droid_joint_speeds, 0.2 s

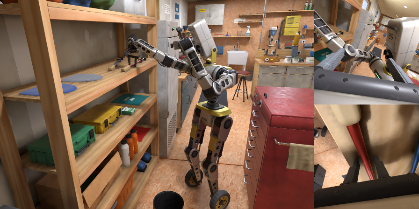R joints 108 -20 70 57 66 108 83, 500 -363 1280, -10 -40 -91, 75 -63 19, 38. L joints 83 25 -26 88 -36 83 -21, 334 60 1445, -48 -87 -7, -87 47 13, 110. Torso joints 473. Camera 1120 1172 1539, -45 -83 -34, -88 48 -2

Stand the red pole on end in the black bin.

[-0.01, 0.00, 0.00, 0.02, 0.00, -0.01, -0.01, 0.65, 0.00, 0.00, 0.00, 0.00, 0.00, 0.00, 0.00, 0.00, 0.000]
